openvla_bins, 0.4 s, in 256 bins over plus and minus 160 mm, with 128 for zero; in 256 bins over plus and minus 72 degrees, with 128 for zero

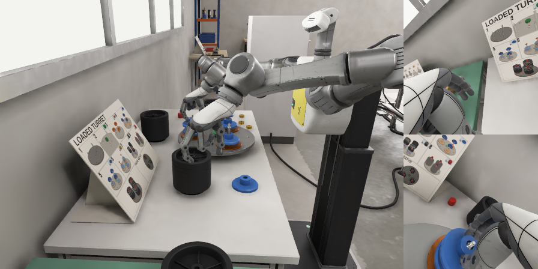R -42 -75 1336, -1 92 38, -100 -4 5, 32, tips 15 26 134, 25 74 135, 7 74 135, -11 47 60. L 6 49 759, 0 93 38, 87 -19 45, 71, tips 12 -8 134, 26 -94 135, 7 -94 136, -11 -44 71. Base. Camera 568, 0 -93 -38

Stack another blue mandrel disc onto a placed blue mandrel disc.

128 125 127 128 128 128 79 126 98 139 130 143 132 128 143 134 128 128 128 128 128 128 128 128 128 174 128 128 128 128 128 128 128 128 128 128 128 128 128 128 128
